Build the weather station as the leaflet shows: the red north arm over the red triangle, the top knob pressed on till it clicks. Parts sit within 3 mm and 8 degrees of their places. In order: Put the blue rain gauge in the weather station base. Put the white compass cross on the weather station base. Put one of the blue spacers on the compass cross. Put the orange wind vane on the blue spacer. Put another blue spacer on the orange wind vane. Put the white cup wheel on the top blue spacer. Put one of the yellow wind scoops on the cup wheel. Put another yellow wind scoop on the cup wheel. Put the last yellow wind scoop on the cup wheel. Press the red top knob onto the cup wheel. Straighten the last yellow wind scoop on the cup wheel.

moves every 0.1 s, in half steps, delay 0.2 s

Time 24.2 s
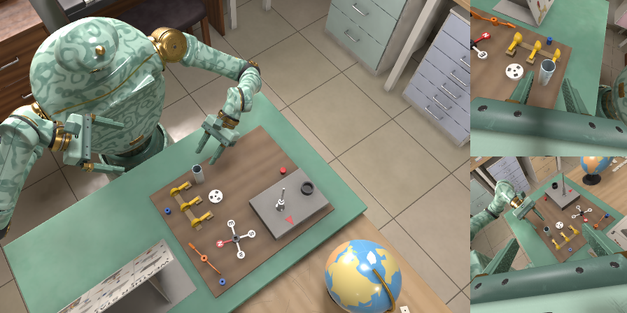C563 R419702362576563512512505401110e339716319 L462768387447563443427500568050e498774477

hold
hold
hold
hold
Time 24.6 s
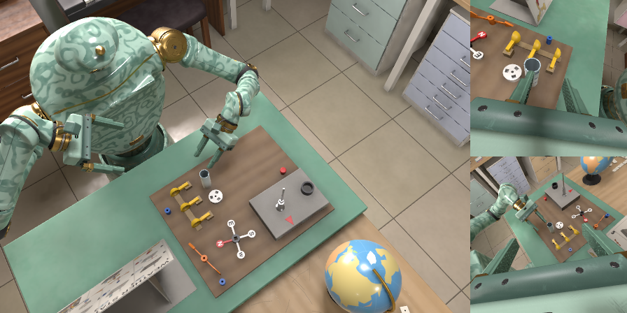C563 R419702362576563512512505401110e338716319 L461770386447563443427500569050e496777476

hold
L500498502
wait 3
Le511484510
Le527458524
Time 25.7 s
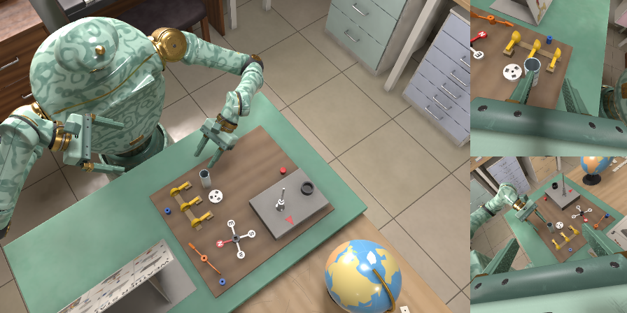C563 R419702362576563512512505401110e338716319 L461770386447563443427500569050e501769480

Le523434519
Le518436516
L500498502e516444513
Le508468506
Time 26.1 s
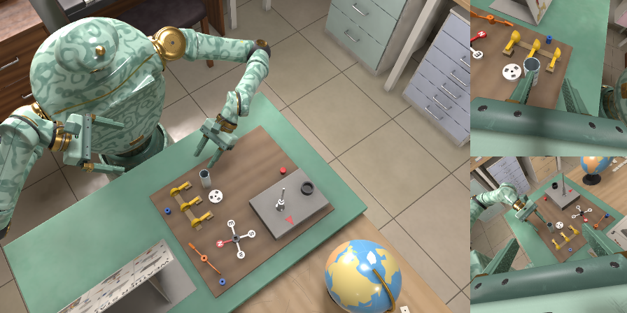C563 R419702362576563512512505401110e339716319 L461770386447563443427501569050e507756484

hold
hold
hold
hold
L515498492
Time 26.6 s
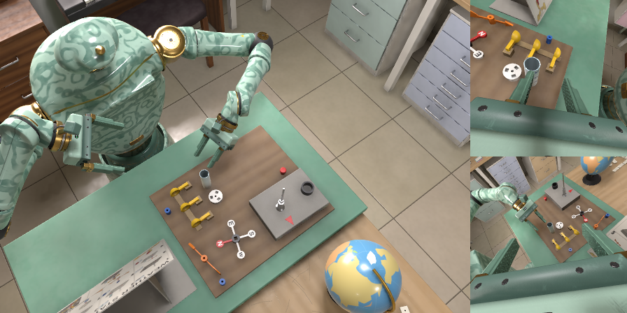C563 R419702362576563512512505401110e338716319 L461770386447563443427501569050e509748486

L527498485
L529498483
L521500486
L512500489
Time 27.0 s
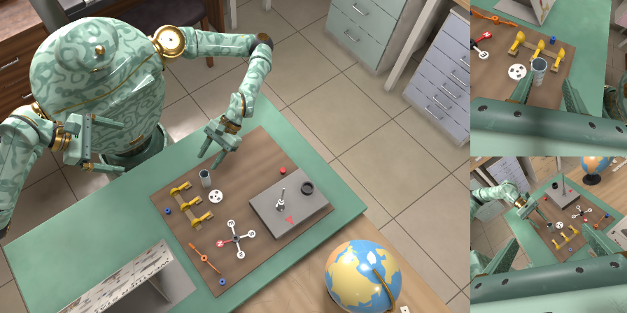C563 R419702362576563512512505401110e338716319 L465769384447563443427500569050e509749485

L506502492
hold
hold
hold
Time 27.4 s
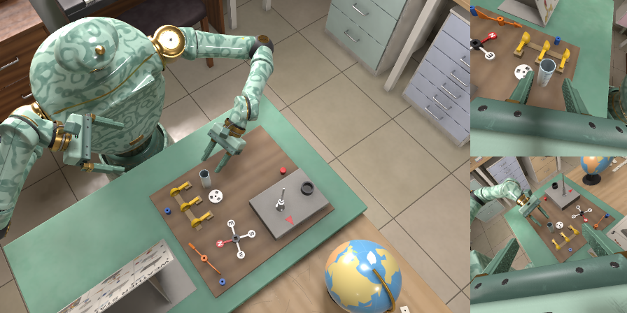C563 R419702362576563512512505401110e338716319 L467770381447563443427500569050e509749483

L491510488
L482524476500498500500
L476530471
L477528473
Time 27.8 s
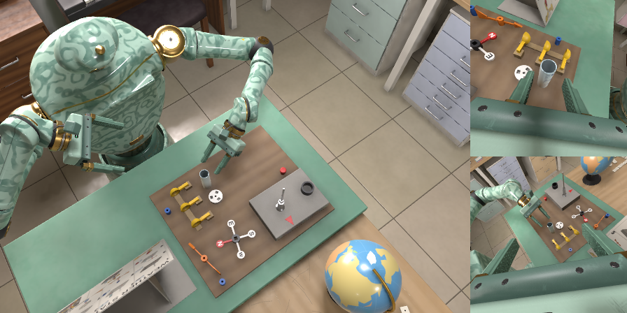C563 R419702362576563512512505401110e338716319 L466771380447563443427500569050e509750482

L480522478
L486516485
L492508494
hold
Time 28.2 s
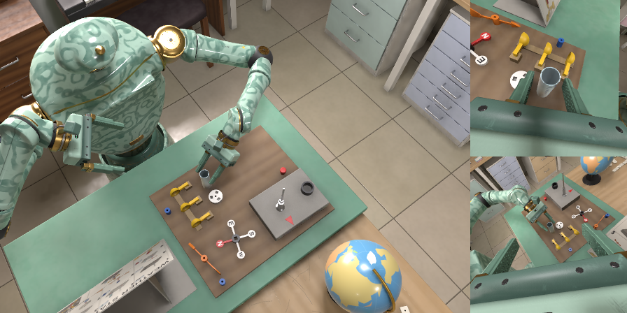C563 R419702362576563512512505401110e338716319 L462777374447563443427500568050e508754475

hold
hold
L498498500500500500470
hold
hold
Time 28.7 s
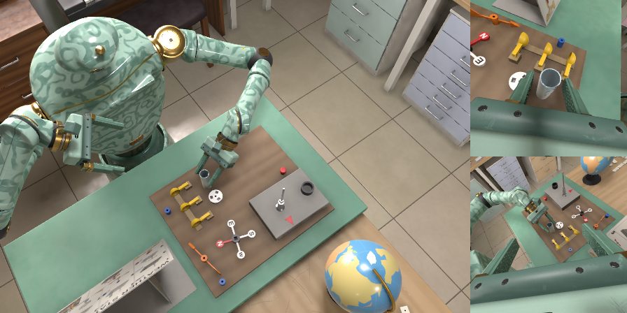C563 R419702362576563512512505401110e338716319 L461778374447563443427500568050e508755475

L500500500
L500496500
L500484500
L504466501
L526450498500494500500
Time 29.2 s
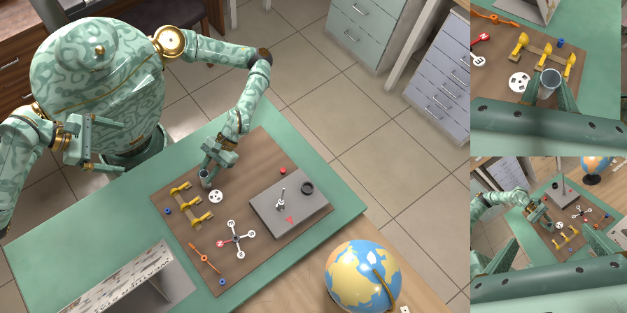C563 R419702362576563512512505401110e338716319 L461778374447563443427500568029e508755474

L554444493500488500500
L582452490500482500500
L598462488500476500500
L608472485500470498500
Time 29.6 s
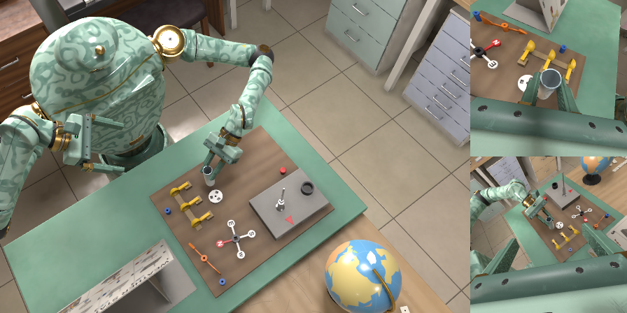C563 R419702362576563512512505401110e338716319 L467769373449563441424500565029e509751475

L610478487500466498500
L611482489500464500500
L613480488500462498500
L614480488500462498500
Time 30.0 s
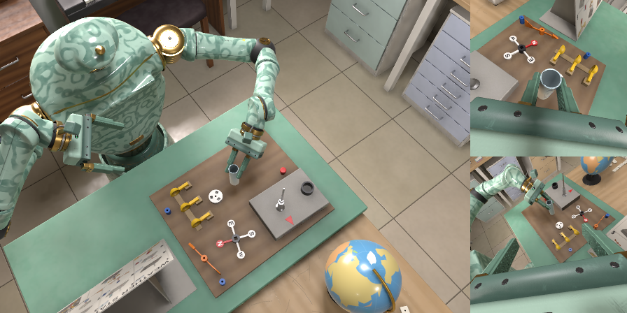C563 R419702362576563512512505401110e338716319 L488762370462563432413500549029e510746478

L613480488500462498500
L613482488500464500500
L613482490500464498500
L611484491500468498500
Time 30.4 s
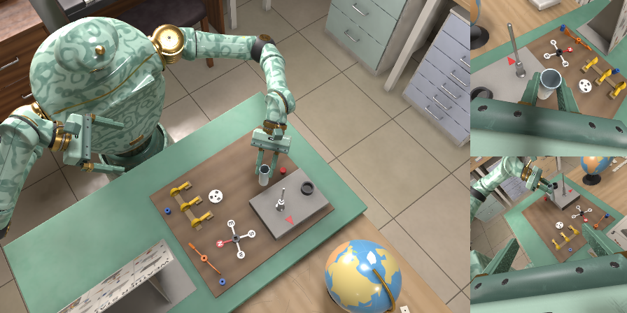C563 R419702362576563512512505401110e338716319 L512758368481563424403500524029e511744478

L603490491500472498500
L585500493500478498500
L563508495501484498500
L540514496501490498500
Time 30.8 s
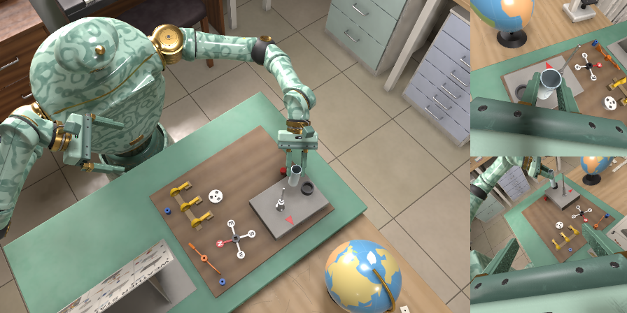C563 R419702362576563512512505401110e338716319 L535755366498563422400500502029e511742473

L520520497
L508522500500498500500
L502516501
L498510500
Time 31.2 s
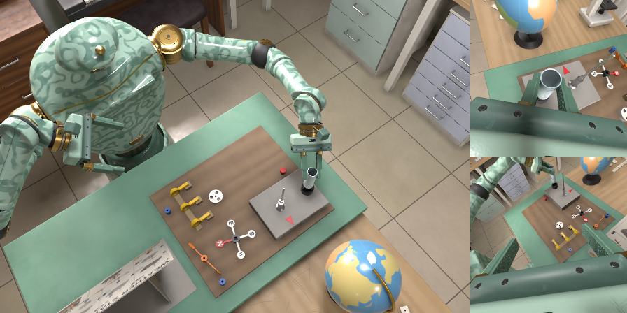C563 R419702362576563512512505401110e338716319 L544758365505563423400500494029e511742470

L498508500
hold
hold
L498498500
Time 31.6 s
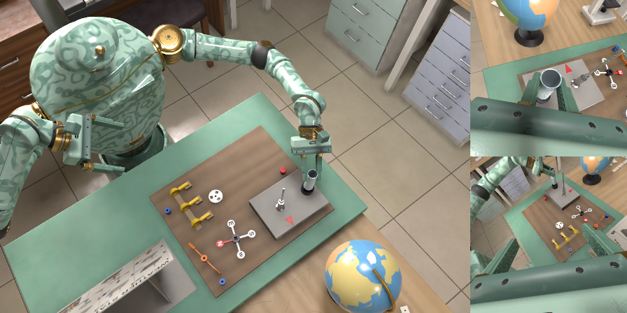C563 R419702362576563512512505401110e338716319 L545761365505563422400500494029e511743470

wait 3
L499500502
L499504502500500498500
L499506502
L499506502
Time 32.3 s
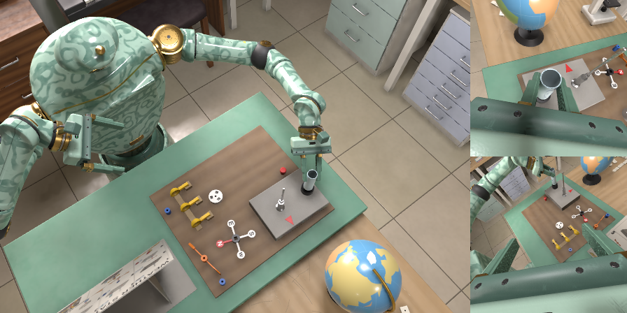C563 R419702362576563512512505401110e338716319 L545761365505563423400500494029e511744471

L498506500
L498508500
L500510500
L500512502
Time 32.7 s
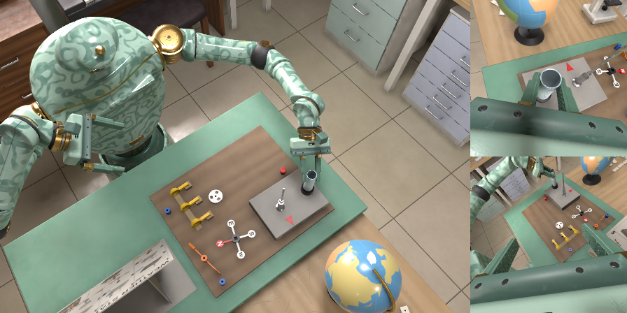C563 R419702362576563512512505401110e338716319 L545763365505563422400501494029e511744471

L498512500
L498510500
L500508500
L500510502
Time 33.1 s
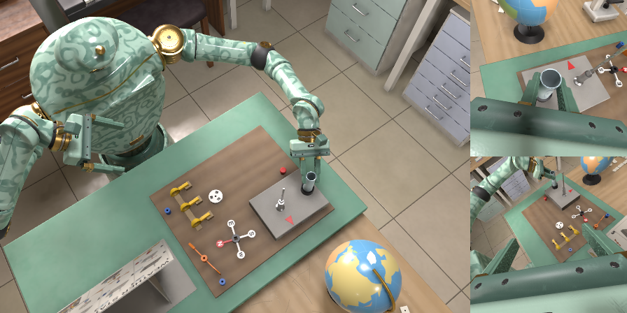C563 R419702362576563512512505401110e338716319 L545766365505563422400501494029e511745471

L499510502
L498506500
L498502500
hold
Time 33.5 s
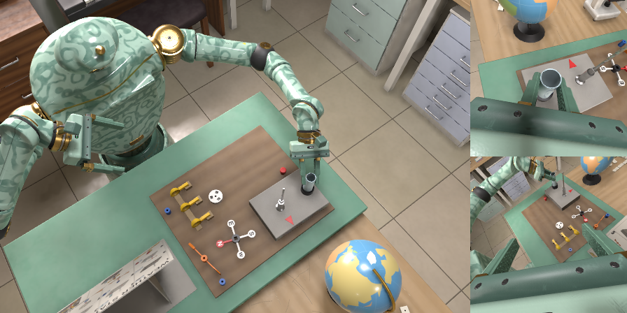C563 R419702362576563512512505401110e338716319 L545768365505563422400501494029e510746472

hold
L500498500498500500513
hold
hold
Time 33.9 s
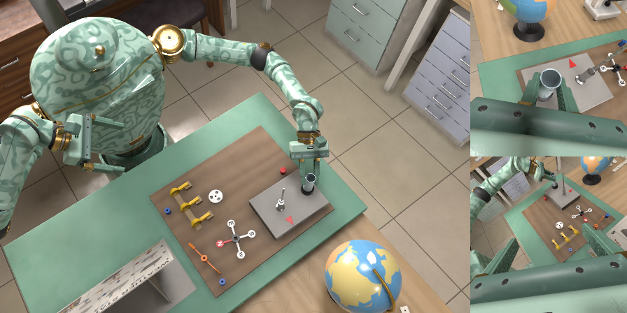C563 R419702362576563512512505401110e338716319 L545768365505563422400501494029e510747472

hold
L499496502
L499482521
L496460542
L485434547500502500500
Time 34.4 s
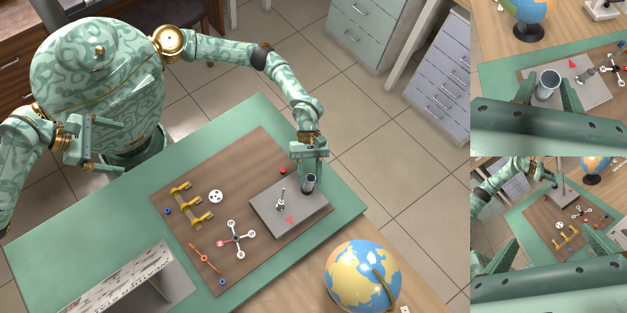C563 R419702362576563512512505401110e338716319 L545768365505562422400501494042e510747472

L468418535502506500500
L435442512502512500500
L405484491504518501500
L387516479504522501500
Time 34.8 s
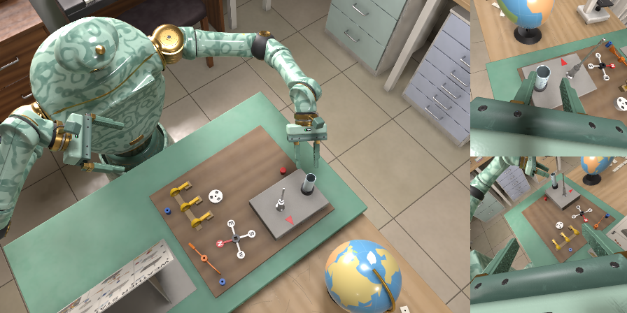C563 R419702362576563512512505401110e338716319 L540754373504562422400501496042e511742479

L386528471504526501503
L393536459504528501500
L400538447504530501500e501514446
L411538432504530499500
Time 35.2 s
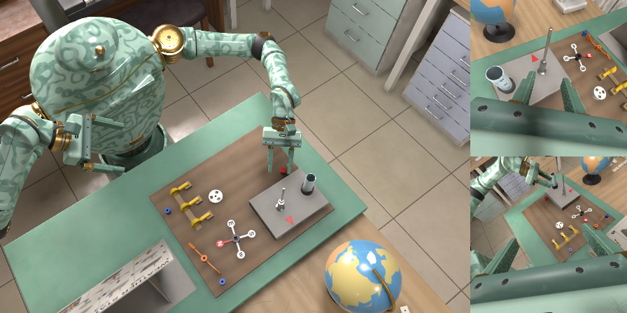C563 R419702362576563512512505401110e338716319 L518758369492565424401501512045e511742479

L425536422504528499500
L433538412504526499500
L442540409504524499500
L455546420502518500500
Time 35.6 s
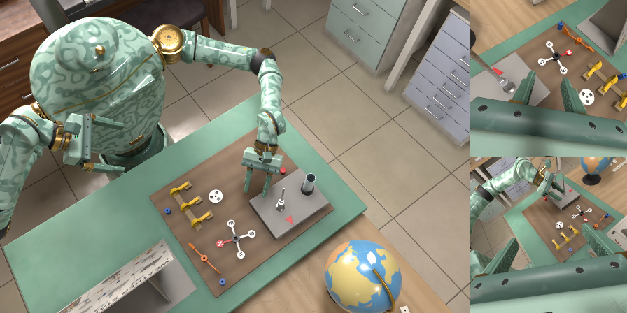C563 R419702362576563512512505401110e338716319 L500766353476567430405501533045e510746465

L470550439501514498500
L483548463500510498500
L493540479
L497530488
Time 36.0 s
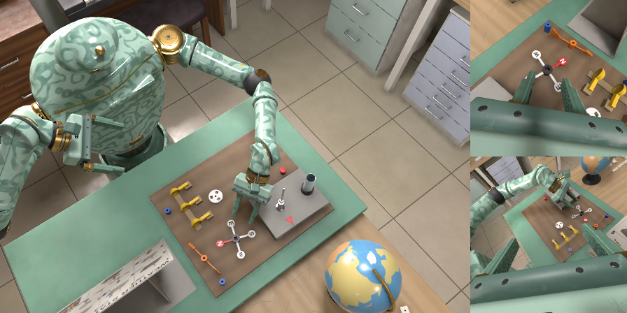C563 R419702362576563512512505401110e338716319 L492776338468569435411500545045e505749446

L496518491500500500500
L496508493
L497502497
hold
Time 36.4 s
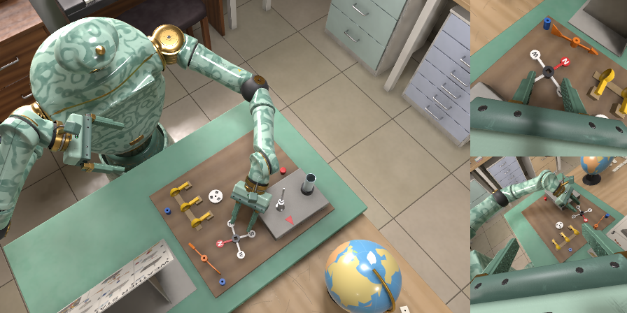C563 R419702362576563512512505401110e338716319 L490782335467569436411501546045e503752443

hold
L494514491
L488528478502500500500
L483536471
L483532471
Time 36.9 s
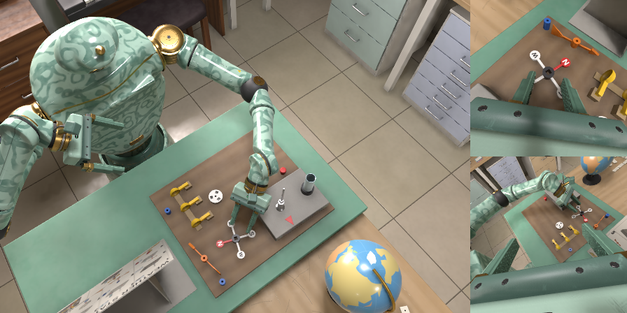C563 R419702362576563512512505401110e338716319 L490783334467569435411501546045e502753442

L486526477
L490518484
hold
L498502499
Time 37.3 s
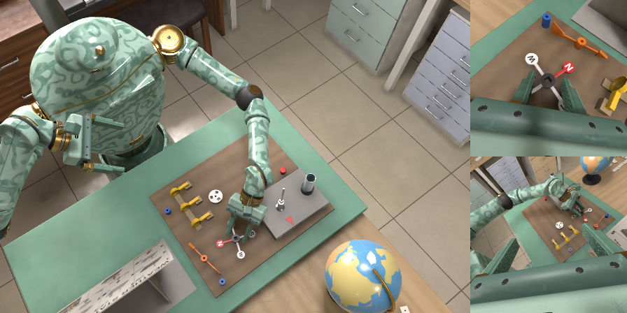C563 R419702362576563512512505401110e338716319 L487790328467570436411500546045e498755435

hold
hold
L500498500500500500471
hold
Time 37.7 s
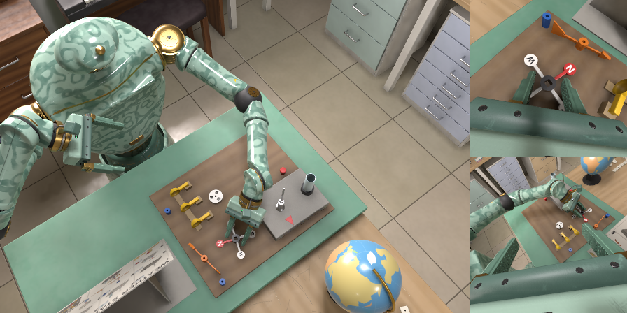C563 R419702362576563512512505401110e338716319 L486791327467570436411500546045e497756435

hold
hold
L499488502
L500470502
L500444502500498500500
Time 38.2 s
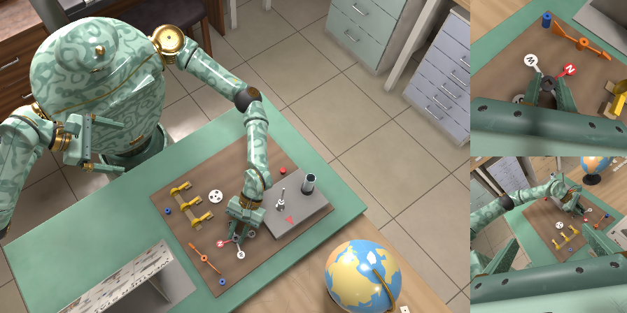C563 R419702362576563512512505401110e338716319 L486791327467570436411500546026e497756434

L502420501
L507402502500484500500
L513398503500460500500
L520406505500442500500
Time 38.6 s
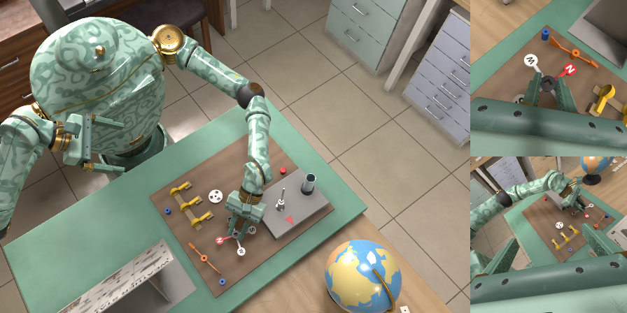C563 R419702362576563512512505401110e338716319 L487778327468570436410500544025e499751435

L522418507500438500500
L525426510500436500500
L528434514500434500500
L533438516498434500500
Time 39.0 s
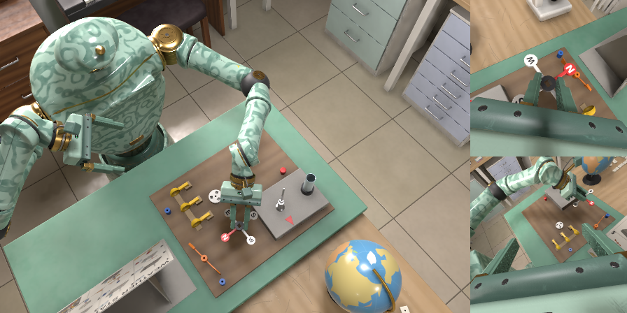C563 R419702362576563513512505401110e338716319 L491760329496570428400500506025e503741437

L534444520500434500500
L539448525500434500500e489430480
L542452529502434500500e486410485
L548458535502434500500e481400488
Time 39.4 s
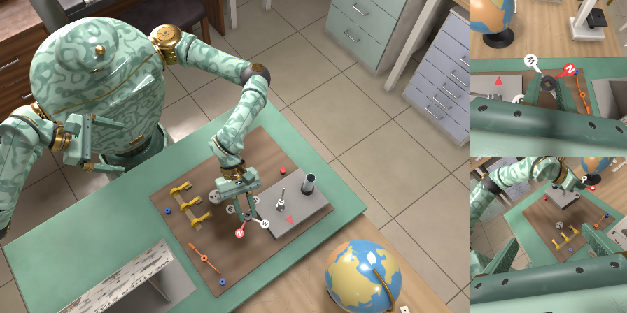C563 R419702362576563512512505401110e338716319 L498747332528569434408499460025e503730436

L556466542502434500500e475402490
L559470545500434500500e471414491
L560474549500436500500e468426489
L560480549502442500500e472446488
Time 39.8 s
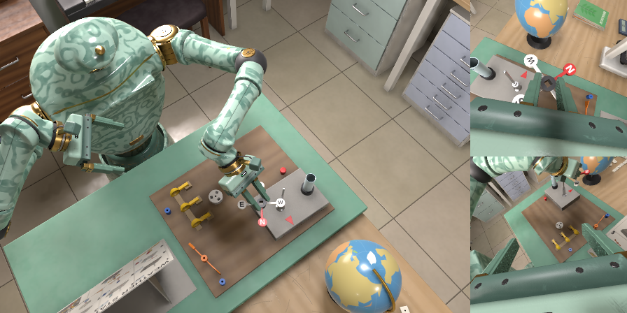C563 R419702362576563512512505401110e338716319 L508739339555569454436499423025e500712434

L555486546502452500500e478462493
L545500538500462500500e484476494
L532512527500472500500
L518518514500484500500
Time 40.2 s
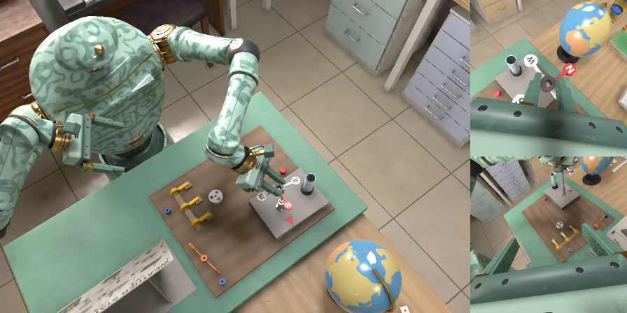C563 R419702362576563512512505401110e338716319 L520736349569569478470499405026e495700432

L506516507500494500500
L499514504
L499512502
L500508500
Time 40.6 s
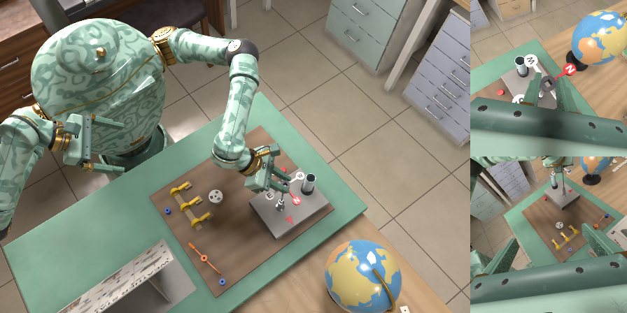C563 R419702362576563512512505401110e339717319 L523740352570569485480499402025e494699431

hold
hold
hold
L497500503
L495504503500498500500
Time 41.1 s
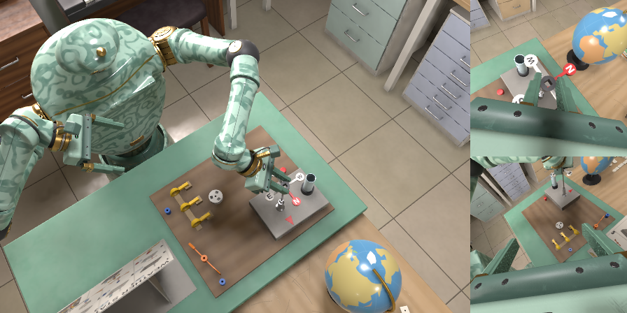C563 R419702362576563512512505401110e339717319 L524741352570569485480499402025e494700431

L497514503
L499526502
L499538502
L499548502e505518495
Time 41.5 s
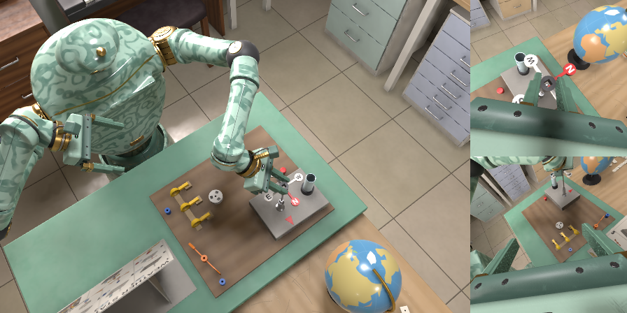C563 R419702362576563512512505401110e339717319 L523743352570570486481499402025e494701431

L498554500e503516495
L499558502e503516495
L499558502e507526496
L500548500e505522497
